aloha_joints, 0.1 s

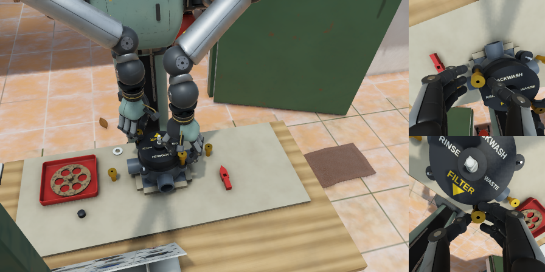R joints 128 14 -127 119 -50 21 -123, 430 -62 155, -1 -1 -100, 68 -73 0, 21, tips 0 -18 144, 23 11 143, 0 21 147, -23 12 143. L joints 120 10 -128 93 -56 28 -120, 552 58 156, -1 0 -100, -36 -93 1, 38, tips 0 29 145, 23 -26 146, 0 -27 146, -23 -26 147. Torso joints 728. Base. Camera 1189 -75 930, -65 20 -73, 25 97 4
[2.097, 0.169, -2.228, 1.619, -0.986, 0.497, -2.089, 0.30, 0.000, 0.029, 0.145, 0.023, -0.026, 0.146, 0.000, -0.027, 0.146, -0.023, -0.026, 0.147, 2.235, 0.238, -2.213, 2.083, -0.880, 0.367, -2.138, 0.16, 0.000, -0.018, 0.144, 0.023, 0.011, 0.143, 0.000, 0.021, 0.147, -0.023, 0.012, 0.143, 0.728, 0.000, 0.000, 0.000]

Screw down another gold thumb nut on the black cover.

[2.040, 0.202, -2.137, 1.604, -1.088, 0.444, -1.612, 0.29, 0.000, 0.028, 0.145, 0.023, -0.027, 0.147, 0.000, -0.027, 0.146, -0.023, -0.026, 0.147, 2.185, 0.273, -2.153, 2.074, -0.959, 0.347, -1.635, 0.05, 0.000, -0.003, 0.138, 0.023, 0.011, 0.143, 0.000, 0.006, 0.142, -0.023, 0.011, 0.143, 0.728, 0.000, 0.000, 0.000]
